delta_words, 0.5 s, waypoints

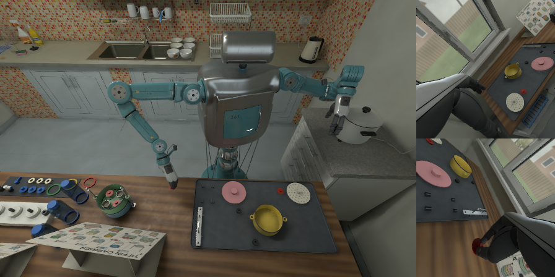R -187 861 458, -11 99 -12, 54 -4 -84, 2, tips 15 34 124, 16 58 125, 7 44 67. L 552 589 618, 0 100 0, 24 0 97, 96, tips 15 12 123, 21 -106 124, 4 -106 125. Base. Camera 991, 0 74 67, 100 0 0

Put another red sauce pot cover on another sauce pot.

R left 193 up 21 away 10 cw 13 tipleft 1 close 2t500505499i500496499m500500500 L right 0
